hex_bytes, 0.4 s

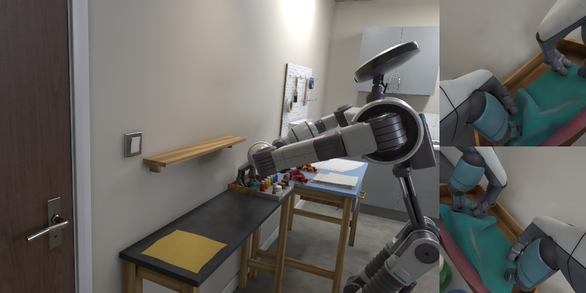R 281 605 2074, 0 100 0, -99 0 10, 14, tips 21 41 153, 30 75 155, 6 75 154. L 200 604 1930, 7 100 -6, 79 -9 -61, 14, tips 22 -41 153, 30 -75 154, 6 -75 154. Base. Camera 1437, 1 19 98, 100 -6 0

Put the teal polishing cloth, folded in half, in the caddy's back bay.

800800800800800800E0480080080080080080080B8108097A780B805800800800E03800800800800800800800800800800800800
